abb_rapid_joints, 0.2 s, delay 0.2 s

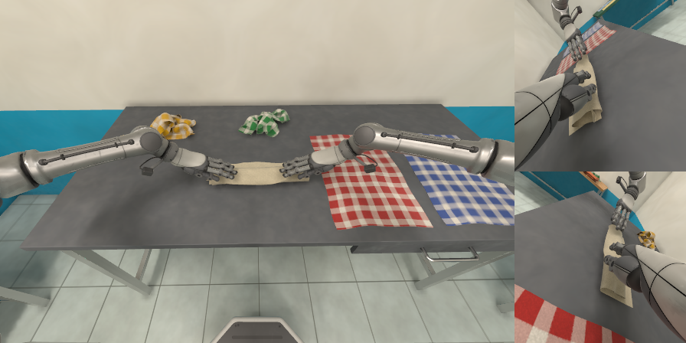R joints 59 63 -71 104 111 -43 -50, 596 -197 821, 1 10 -99, 8 99 10, 39, tips 31 105 101, 29 155 105, 5 166 110, -19 156 106. L joints 53 62 -64 107 104 -46 -44, 586 188 820, 1 -10 -99, -9 99 -10, 39, tips 31 -105 101, 29 -155 104, 4 -165 110, -19 -156 105. Torso joints 690. Base. Head 0 48. Camera 135 0 1387, 67 0 -75, 0 -100 0
T_ROB_R: MoveAbsJ [58.7,63.5,-70.9,103.7,111.0,-43.3,-50.0], vmax, fine, tool0;
T_ROB_R: g_MoveTo 39.1;
T_ROB_R: Set_thumb [30.5,105.0,100.7];
T_ROB_R: Set_index [29.0,154.9,104.7];
T_ROB_R: Set_middle [4.6,165.7,110.5];
T_ROB_R: Set_ring [-19.1,156.4,105.5];
T_ROB_L: MoveAbsJ [53.0,62.3,-64.0,106.5,104.0,-46.0,-44.2], vmax, fine, tool0;
T_ROB_L: g_MoveTo 39.0;
T_ROB_L: Set_thumb [30.5,-104.9,100.7];
T_ROB_L: Set_index [29.2,-155.0,104.3];
T_ROB_L: Set_middle [4.3,-165.2,110.4];
T_ROB_L: Set_ring [-18.9,-156.1,105.4];
Set_torso [690.0];
Set_base [0.0,0.0,0.0];
Set_head [0.0,48.0];

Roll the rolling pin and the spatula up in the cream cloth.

T_ROB_R: MoveAbsJ [57.8,61.5,-70.6,100.7,111.1,-43.8,-52.0], vmax, fine, tool0;
T_ROB_R: g_MoveTo 39.2;
T_ROB_R: Set_thumb [30.3,105.0,100.7];
T_ROB_R: Set_middle [4.5,165.5,110.4];
T_ROB_R: Set_ring [-19.0,156.3,105.6];
T_ROB_L: MoveAbsJ [52.2,60.5,-64.1,103.8,104.0,-46.2,-46.1], vmax, fine, tool0;
T_ROB_L: g_MoveTo 39.1;
T_ROB_L: Set_thumb [30.7,-104.7,100.8];
T_ROB_L: Set_index [29.4,-154.5,105.0];
T_ROB_L: Set_middle [4.4,-164.6,111.0];
T_ROB_L: Set_ring [-18.9,-156.0,105.5];
Set_base [-0.1,0.0,0.0];
Set_head [-0.1,47.9];
